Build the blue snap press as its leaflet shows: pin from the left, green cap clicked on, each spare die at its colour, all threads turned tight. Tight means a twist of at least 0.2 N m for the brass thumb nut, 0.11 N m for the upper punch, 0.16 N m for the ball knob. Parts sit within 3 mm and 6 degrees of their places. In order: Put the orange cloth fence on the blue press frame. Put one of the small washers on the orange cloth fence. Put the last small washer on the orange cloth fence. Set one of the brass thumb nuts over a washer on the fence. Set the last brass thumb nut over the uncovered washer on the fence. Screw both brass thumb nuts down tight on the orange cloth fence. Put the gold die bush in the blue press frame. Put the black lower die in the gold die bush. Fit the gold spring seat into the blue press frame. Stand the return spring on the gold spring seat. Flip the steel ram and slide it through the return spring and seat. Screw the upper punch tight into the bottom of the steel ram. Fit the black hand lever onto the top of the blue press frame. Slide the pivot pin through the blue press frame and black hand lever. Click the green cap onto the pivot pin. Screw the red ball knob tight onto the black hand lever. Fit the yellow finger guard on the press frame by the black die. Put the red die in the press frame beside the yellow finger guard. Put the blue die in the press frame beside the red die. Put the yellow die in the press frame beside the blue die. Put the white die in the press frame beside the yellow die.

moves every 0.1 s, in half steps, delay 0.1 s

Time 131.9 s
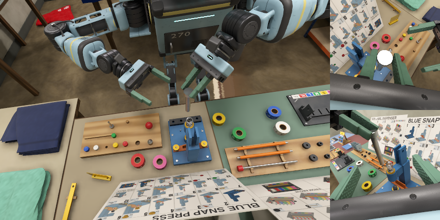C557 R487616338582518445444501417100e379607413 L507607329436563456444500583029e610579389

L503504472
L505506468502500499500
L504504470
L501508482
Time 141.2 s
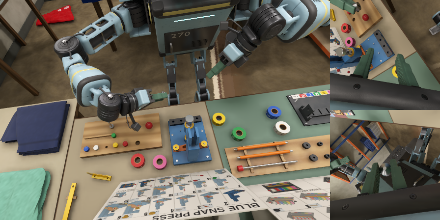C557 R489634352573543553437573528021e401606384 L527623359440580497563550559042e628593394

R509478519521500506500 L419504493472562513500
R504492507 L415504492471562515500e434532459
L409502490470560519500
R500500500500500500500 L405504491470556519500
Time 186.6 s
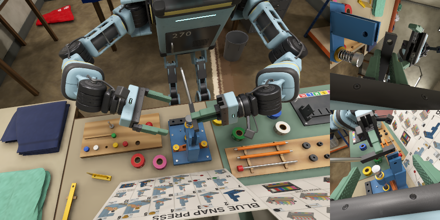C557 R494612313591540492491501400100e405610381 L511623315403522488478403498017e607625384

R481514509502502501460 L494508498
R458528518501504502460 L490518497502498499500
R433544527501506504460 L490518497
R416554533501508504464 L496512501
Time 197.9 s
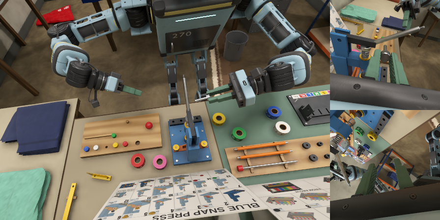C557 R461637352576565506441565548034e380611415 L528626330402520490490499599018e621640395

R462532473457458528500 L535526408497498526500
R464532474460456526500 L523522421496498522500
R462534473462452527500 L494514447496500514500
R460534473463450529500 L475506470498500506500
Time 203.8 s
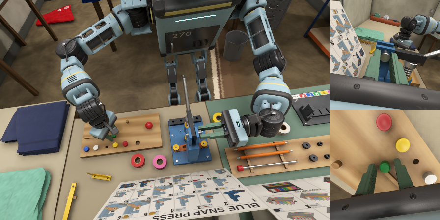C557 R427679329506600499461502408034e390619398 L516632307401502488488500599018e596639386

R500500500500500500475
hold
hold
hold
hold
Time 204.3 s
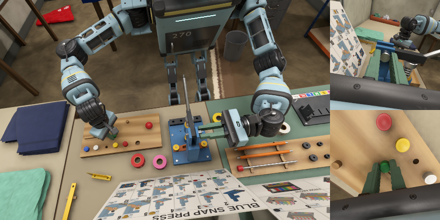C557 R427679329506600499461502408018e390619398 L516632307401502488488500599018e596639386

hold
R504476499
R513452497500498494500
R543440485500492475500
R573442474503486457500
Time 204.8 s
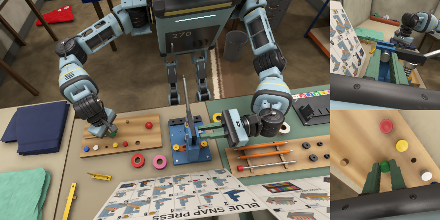C557 R432671327514599500463505407018e390617397 L516632307401503488488500599018e596639386

R591446469504482447500
R594450467501480442500e527504470
R591454471498480439500e526510474
R585452471496482439500e530522473
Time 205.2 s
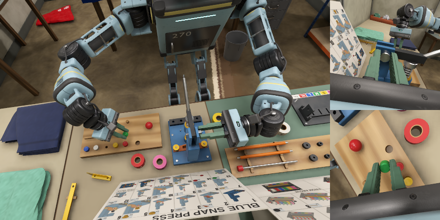C557 R452659321553585506482518403018e396619390 L516632307401503488488500599018e596639386

R582454473496484439500
R580454474494486438500
R578454473492488438500
R578450471492490438500
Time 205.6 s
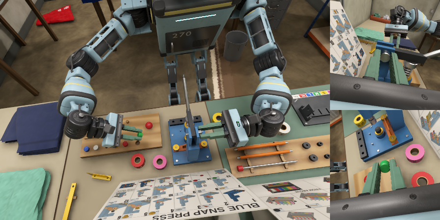C557 R469649315584553510502517401018e405626384 L516632307401502488488500599018e596639386

R581446470492490438500
R583444471490492439500
R587444470489496441500
R585448469491498448500
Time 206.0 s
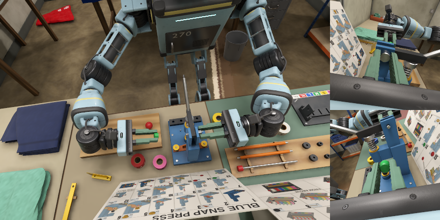C557 R487637308599510514513506401018e420634377 L516632307401502488488500599018e596639386

R571464482493500465500
R553482494496500482500
R527496499
R510500501
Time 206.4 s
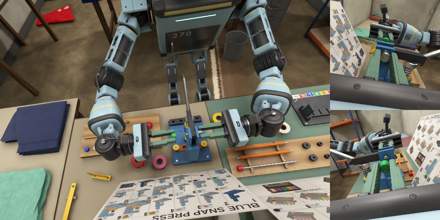C557 R498631306599494514514501401018e429637374 L516632307401502488488500599018e596639386

hold
R500500500500500500500
R502500501
R512498501
R525498500499500502500
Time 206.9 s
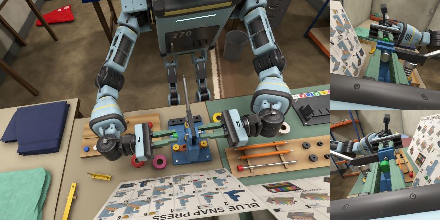C557 R499631306599494514514501401018e429637374 L516632307401502488488500599018e596639386

R529498502
R524498502
R516500502
R510500501
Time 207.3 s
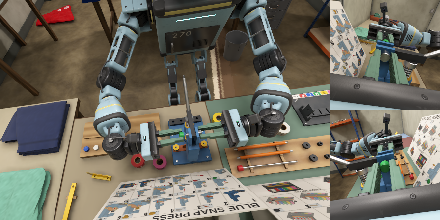C557 R505631306599495514514501401018e431638373 L516632307401502488488500599018e596639386

R508500500
R508500500
hold
hold
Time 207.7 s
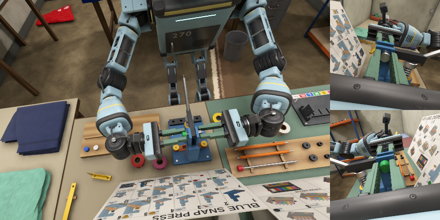C557 R506631306599494514514501401018e431638373 L516632307401502488488500599018e596639386

hold
R504500501 L498500499
R508500502 L496500499
R510500501 L492500500
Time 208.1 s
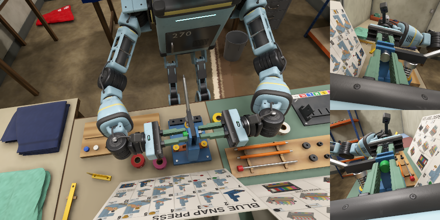C557 R507631307599494514514501401018e431638373 L516632307401502488488500599018e596639386

R510500501 L490500499
R514500502 L488500499
R516500502 L486500498
hold
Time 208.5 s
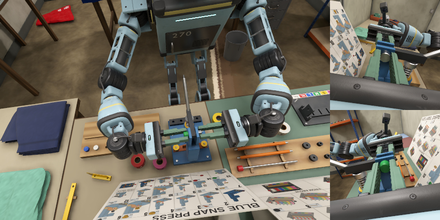C557 R507631306599494513513501401018e432638373 L516632307401503488488500599018e596639386

hold
R508500502 L490500499
R501500502 L496500501
R498500501 L498500499
R494500500 L500500500
hold
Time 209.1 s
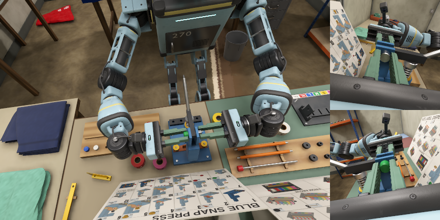C557 R507631306599494514514501401018e431638373 L516632307401503488488500599018e596639386

hold
R498500501
R500500500500500500514 L502500501502500501516
hold
L500500500500500500500
hold
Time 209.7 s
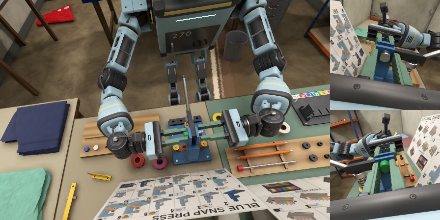C557 R507631306599494513513501401018e431638373 L516632307401502488488500599034e596639386

hold
hold
hold
hold
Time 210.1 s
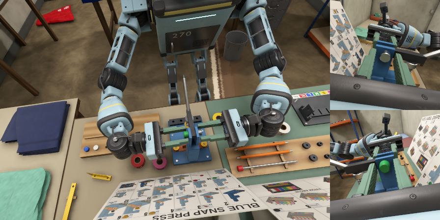C557 R507631307599494513514501401032e431638373 L516632307401502488488500599034e596639386

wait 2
R477502500 L524498504
R452506500501502504515 L546496515496500499522
R438524514504510516500e430500531 L540486542482500499500
R437540535505516528500e394500556 L522474570466500497500
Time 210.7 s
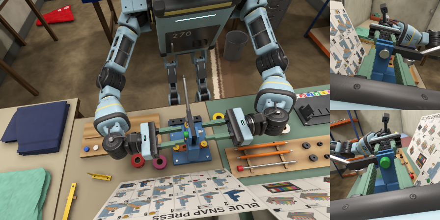C557 R501632307599497512512502401047e424638376 L522631309401503488488503599048e604642389

R439552550507524537500 L506466586452500495500
R446556556509530542500 L497464588445502496500
R449558559510532546500 L492466589441502494500e546520535
R449558559510534546500 L490466589438502493500e543516532
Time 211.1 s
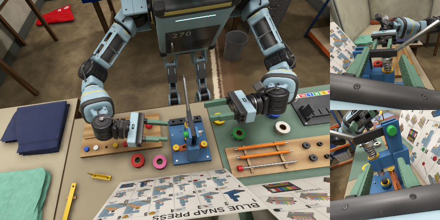C557 R488644317596526493491509401047e399634392 L523624328401502487489539592056e617649398

R444558560510538548500 L489464592439502496500e537514531
R441558563508538548500 L489464594443502495500e533512530
R441558563507538543500 L492466583452502495500e529504524
R444564561507536537500 L493476562468502497500
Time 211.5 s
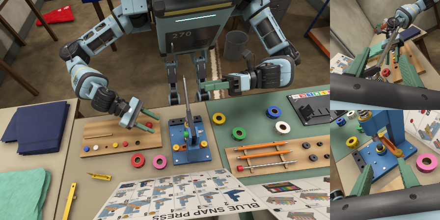C557 R476657330576558471461506408047e384621408 L521616348401501487492575566056e624651404

R459560545505526526500 L496486536484500500500
R480554521502512515500
R493538504500504506500
R498516499 L501500498
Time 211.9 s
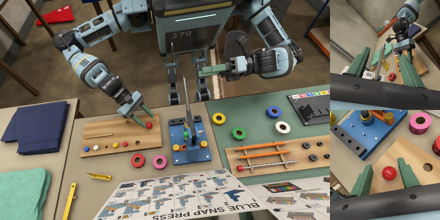C557 R469669338559571462446500416047e381619413 L521613354401500486492582557056e626651405

hold
hold
R500502500
R501518498
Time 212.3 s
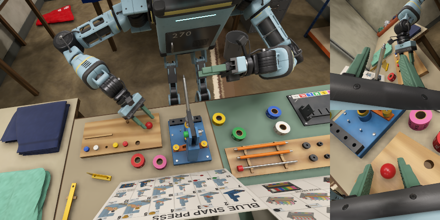C557 R468670338559571462446500416047e381619413 L521613354401500487492582557056e626651405

R501534496
R501538498
R500532500
R500520500
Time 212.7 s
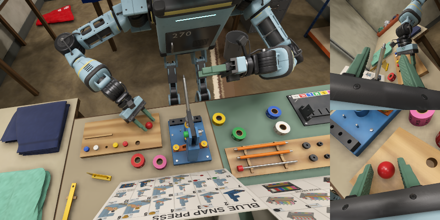C557 R469676338559571462446500416047e382622412 L521613354401500487492582557056e626651405

hold
hold
R500502500502500501476
hold
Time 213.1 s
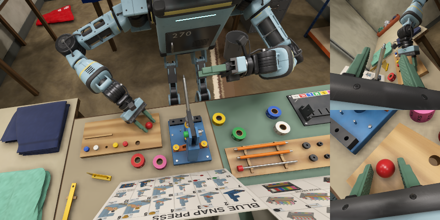C557 R469678338559571462446501416046e382622412 L521613354401500487492582557056e626651405

hold
hold
hold
hold
R501474498498498501500
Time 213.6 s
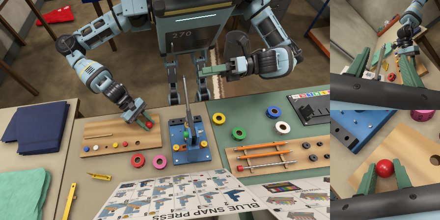C557 R469678338559571462446501416032e383622412 L521613354401500487492582557056e626651405

R504444501494494507500
R516416509487478519500
R531404515478462529500
R537406516474452534500
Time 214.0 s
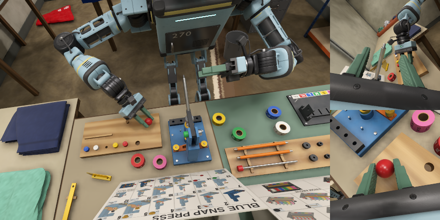C557 R471664339557574463456489411031e383619410 L520613354401500487492582557056e626651405

R535414518474450536500
R533420517474448534500e523476454
R531424515476446535500
R531426515478446535500
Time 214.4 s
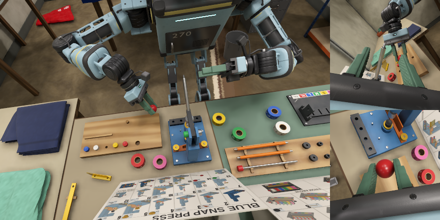C557 R478646343550581468498464407031e388614400 L521613354401500487492582557056e626651405

R531430515478446534500
R531432517479444532500
R533430517481442530500
R537430518483442531500
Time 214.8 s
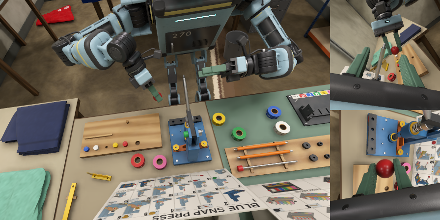C557 R485631347541587473546455423031e397608389 L521613354401500487492582557056e626651405

R538430519485442531500e555452449
R540428519486440529500e563444453
R542422522486438527500e565442458
R548418523489440526500
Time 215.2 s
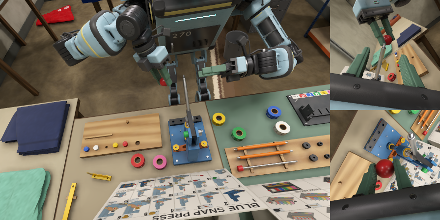C557 R493615351531593480583463458031e411596378 L521613354401500487492582557056e626651405

R550422522492446523500e574432470
R543450503494462515500e554442486
R527482485496480507500e531468494
R511500484499492502500
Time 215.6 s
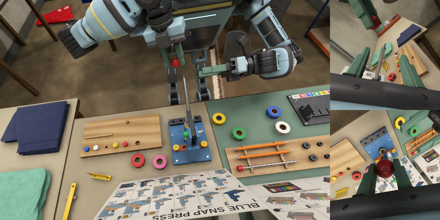C557 R503601353524596484596474492031e423585374 L521613354401499487492582557056e626651405

L498500499
R501500498
hold
R501502502
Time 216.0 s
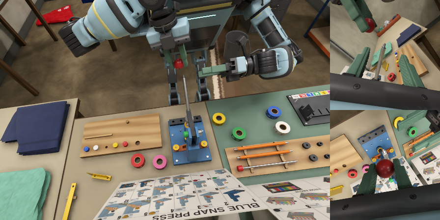C557 R503601352524596484597475494031e423585374 L521613354401500487492582557056e626651405

R504516509
R509528519
R512538526
R514540526
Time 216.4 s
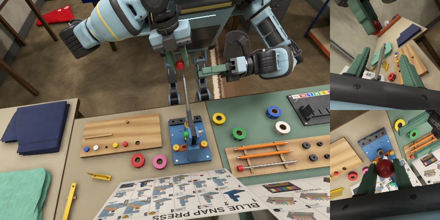C557 R505607355524596484597475494031e423587373 L521613354401500487492582557056e626651405

R510534515
R508524502
R504516495
R502510494
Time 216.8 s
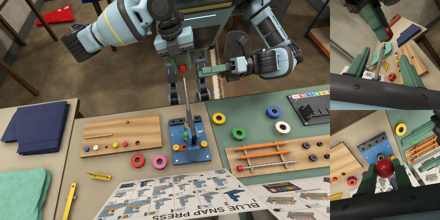C557 R507612357524596484596475494031e423590372 L521613354401500487492582557056e626651405

R500506492
R500504492
R500504494
hold
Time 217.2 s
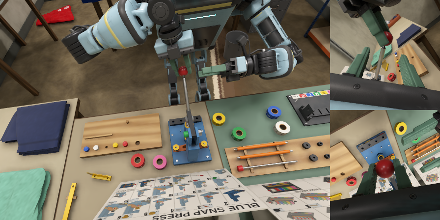C557 R507614355524596484597475494031e423591372 L521613354401500487492582557056e626651405

R500500500
hold
L497502497500500500474
R501502496 L484508483
R500506492500502500500 L467516470498502499500
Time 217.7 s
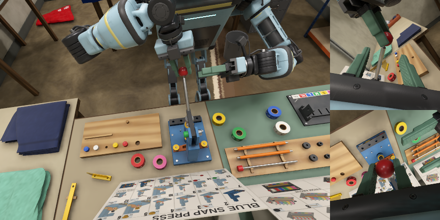C557 R507614355524596484597475494031e423591372 L519614353401500487492582557042e624651404

R500504492502508492500 L450518464
R501502496503514480500 L443516466
R502502499503524466500 L446510477
R502500499504530455500 L453504489
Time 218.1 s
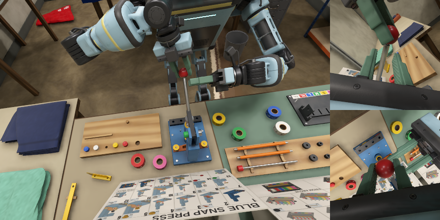C557 R507614354535592482591462483031e418595374 L508617346401500488493582556030e614652398

R503500497506532454500e440536531 L472500495
R503498497505530458500 L492500498500498500476
R502500499504522470500
R500500500503514480500
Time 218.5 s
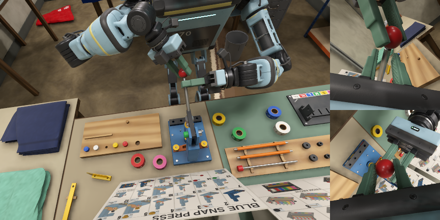C557 R508614354556579476571439464031e407601380 L504617346401500487492582556012e612651397

R499496504501506490500
R498494508
R500494508
R500494506500500500500
